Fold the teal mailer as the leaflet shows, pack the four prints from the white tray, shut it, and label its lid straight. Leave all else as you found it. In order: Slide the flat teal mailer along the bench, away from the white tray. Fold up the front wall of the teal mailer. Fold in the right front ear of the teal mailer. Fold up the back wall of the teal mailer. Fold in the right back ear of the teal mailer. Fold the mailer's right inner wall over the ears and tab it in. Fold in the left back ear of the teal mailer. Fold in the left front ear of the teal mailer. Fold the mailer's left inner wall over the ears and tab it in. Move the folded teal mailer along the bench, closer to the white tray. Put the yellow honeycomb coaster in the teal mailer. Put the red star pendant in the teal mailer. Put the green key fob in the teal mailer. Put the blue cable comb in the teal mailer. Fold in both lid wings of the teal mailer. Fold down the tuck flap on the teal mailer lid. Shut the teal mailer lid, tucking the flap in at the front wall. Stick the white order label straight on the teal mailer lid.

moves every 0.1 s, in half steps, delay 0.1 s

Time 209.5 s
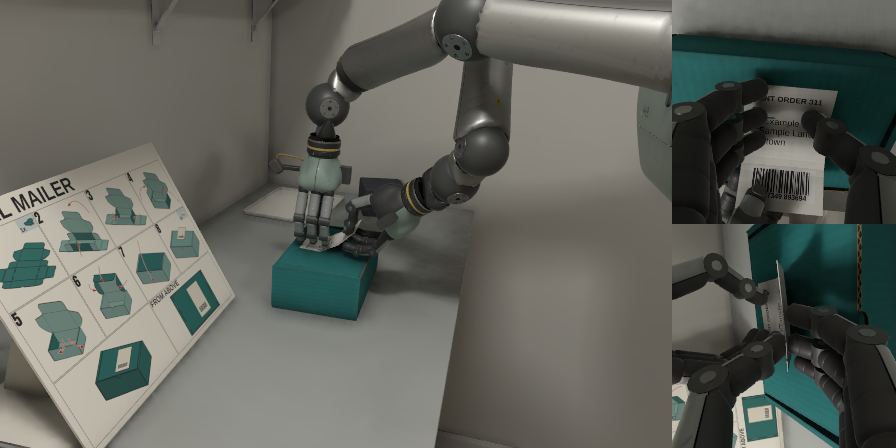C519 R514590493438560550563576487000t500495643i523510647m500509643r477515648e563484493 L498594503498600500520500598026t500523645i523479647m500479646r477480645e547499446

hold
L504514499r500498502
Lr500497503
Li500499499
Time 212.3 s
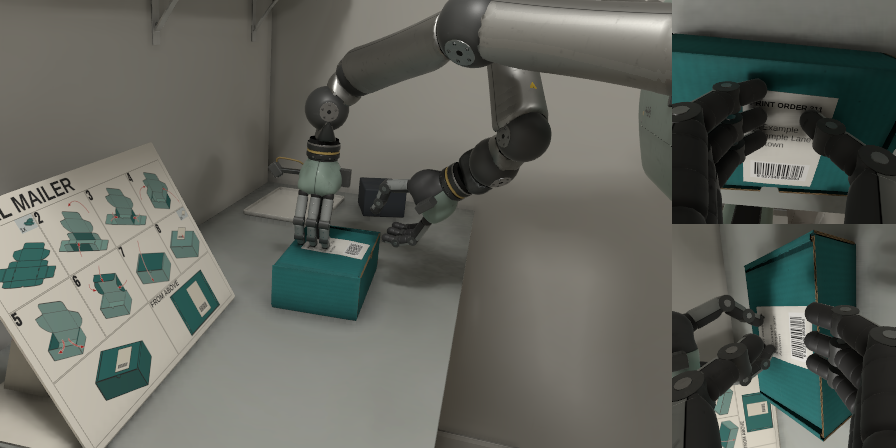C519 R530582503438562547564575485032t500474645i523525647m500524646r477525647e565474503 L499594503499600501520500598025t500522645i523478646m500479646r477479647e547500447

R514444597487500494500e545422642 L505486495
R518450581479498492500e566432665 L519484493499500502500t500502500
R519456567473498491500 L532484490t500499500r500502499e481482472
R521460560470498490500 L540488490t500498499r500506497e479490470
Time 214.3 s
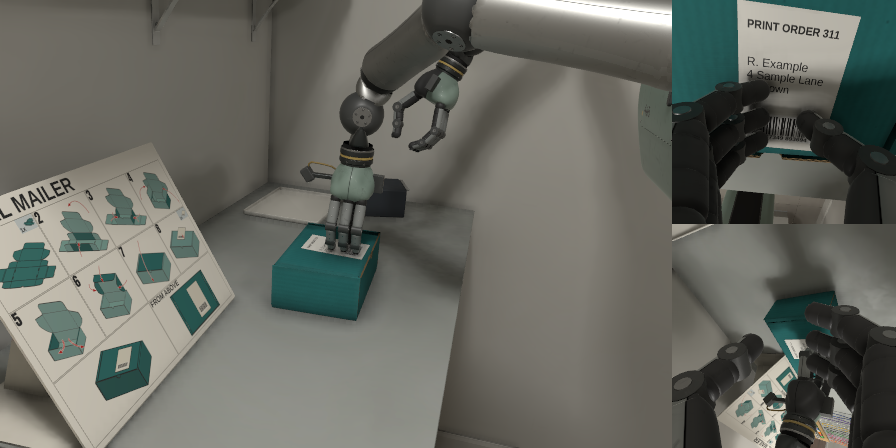C519 R541556548455589494579537452033t500474645i523525647m500525646r477525647e637473587 L512595500497600500520500598017t500517643i523481645m500482645r477481645e540495435

R501498496 Lt500500501m500500501r500501501
R501498496 Lt500503501i500499501m500499501r500499501
Lt500504501m500498501
Lt500504501i500498501r500498501
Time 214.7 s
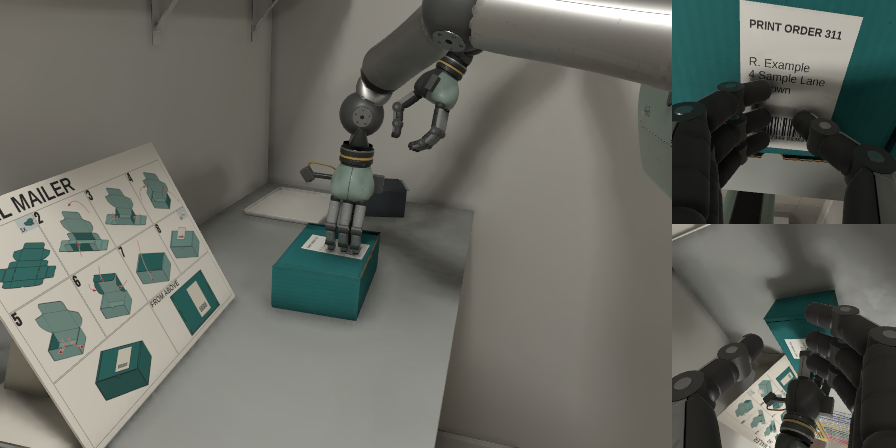C519 R541556547455589494579537452033t500474645i523525647m500525646r477525647e636473587 L512595500497600500520501598018t500517643i523481646m500482646r477482645e540494435

Lt500504502m500498501
Lt500504502
L501492496t500505502i500497501m500496501r500497501
L502470494t500511502i500492501m500492501r500492501
L502438484t500515501i500487501m500487501r500487501
L507412467t500515500i500487500m500487500r500487500
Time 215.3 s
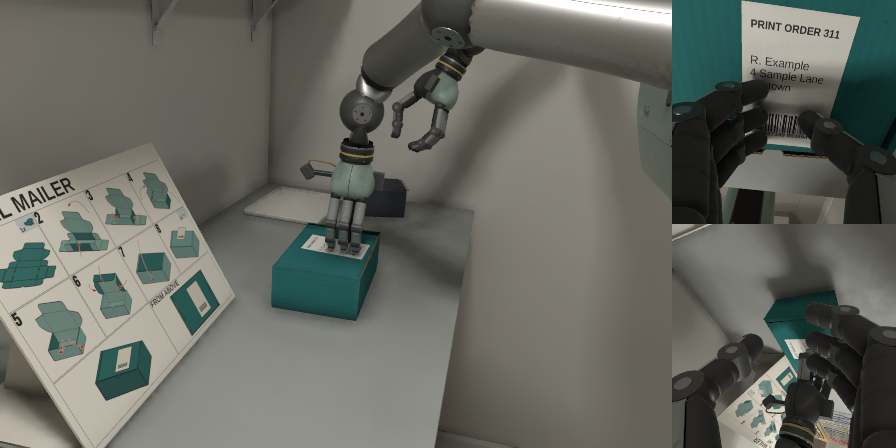C519 R541556548455589494579537452033t500474645i523525647m500525646r477525647e637473587 L512591500497600500520500598029t500523645i523477647m500477647r477477646e540490432

L498408446
L484420427
L467438415r500498500
L454456407499500498500t500501500
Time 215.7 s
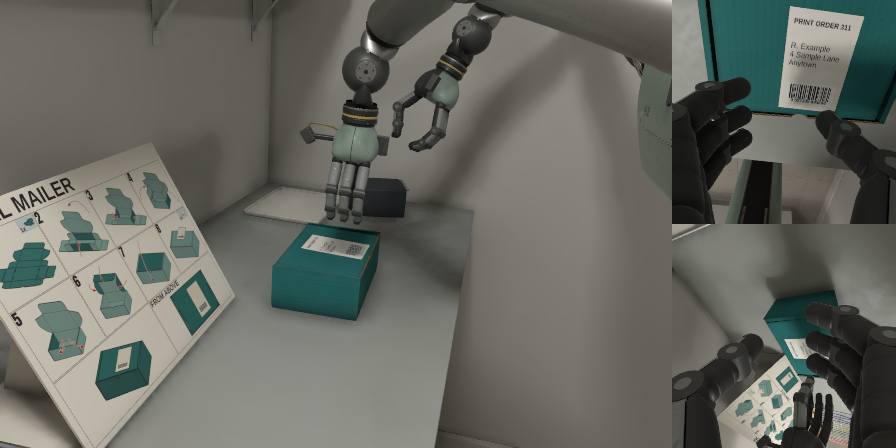C519 R541555547455589494579537452033t500474645i523525647m500525646r477525646e637473587 L510572487496600501520500598052t500536645i523466647m500466647r477466646e537477417

L449466404499500496500
L449468404
L464476426
L483486462498500499500
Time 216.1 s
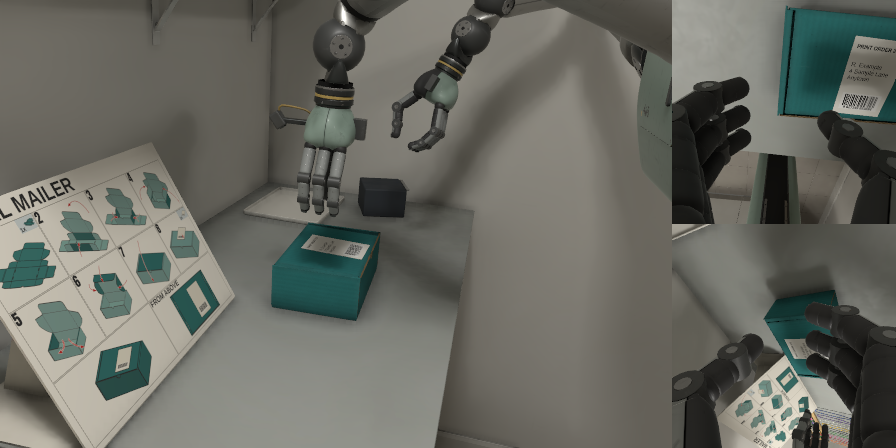C519 R541556547455589494579537452033t500474645i523525647m500525646r477525646e637473587 L499565467498600501520500598053t500536645i523465647m500466647r477466646e535473402

hold
L502500501
hold
hold
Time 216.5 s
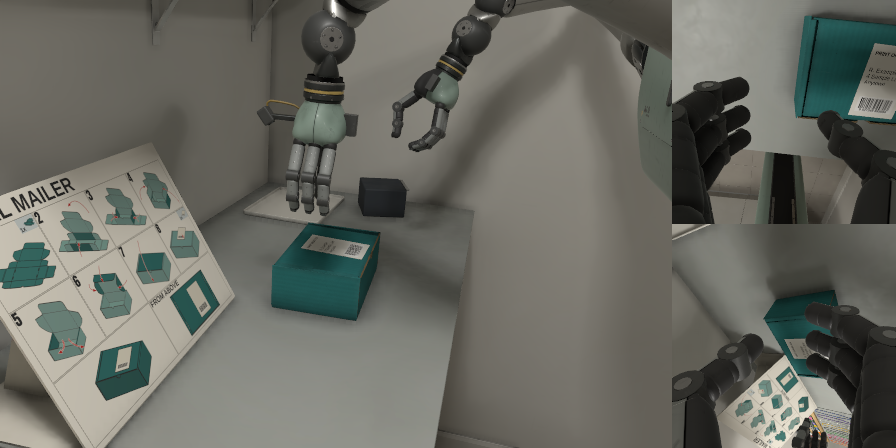C519 R541556548455589494579537452033t500474645i523525647m500525646r477525646e637473587 L498564465498600500520500598053t500536645i523465647m500466647r477466646e535473402

R502498494
L502498494
hold
hold
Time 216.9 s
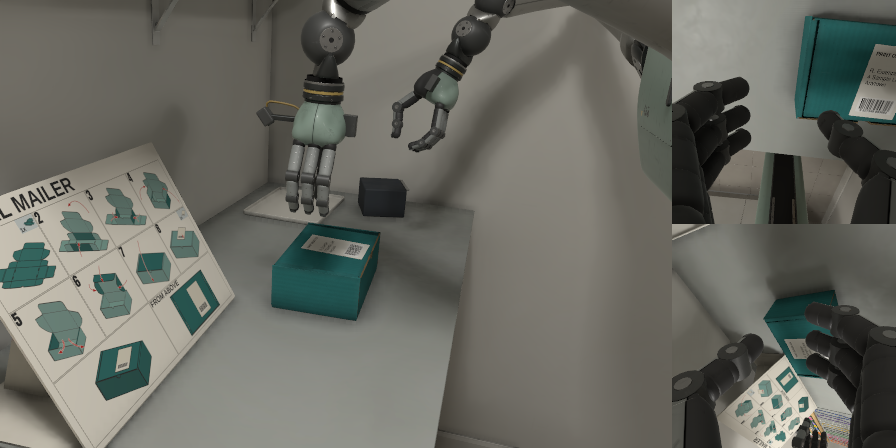C519 R541556547455589494579537452033t500474645i523525647m500525646r477525647e637473587 L498564464498600500520500598053t500536645i523465647m500466647r477466646e535473402

hold
hold
hold
hold
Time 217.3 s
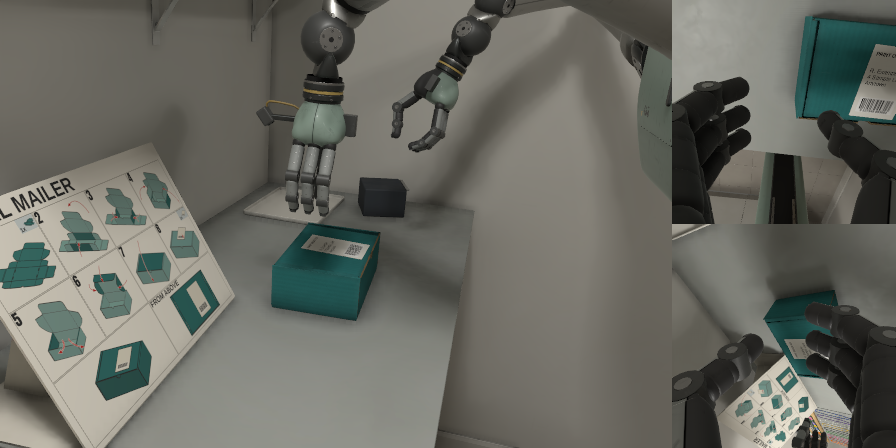C519 R541556547455589494579537452033t500474645i523525647m500525646r477525647e637473587 L498564464498600500520500598053t500536645i523465647m500466647r477466646e535473402

hold
hold
hold
hold
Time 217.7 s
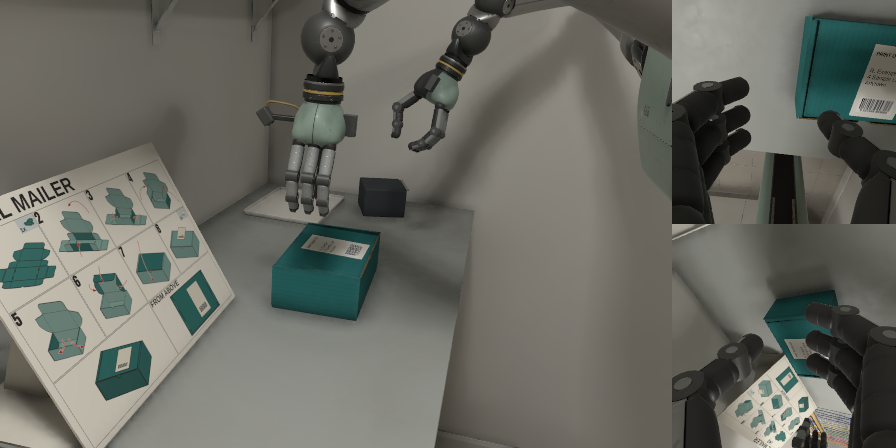C519 R541556547455589494579537452033t500474645i523525647m500525646r477525646e637473587 L498564464498600500520500598053t500536645i523465647m500466647r477466646e535473402

hold
hold
hold
hold
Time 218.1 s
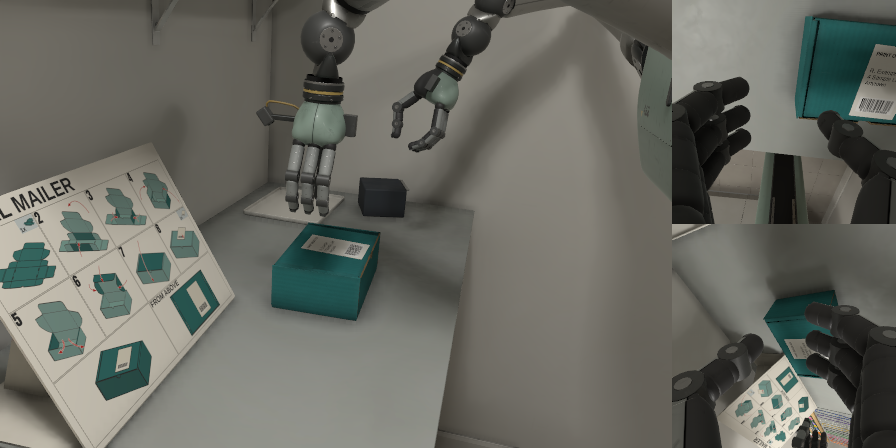C519 R541556547455589494579537452033t500474645i523525647m500525646r477525646e637473587 L498564464498600500520500598053t500536645i523465647m500466647r477466646e535473402

done
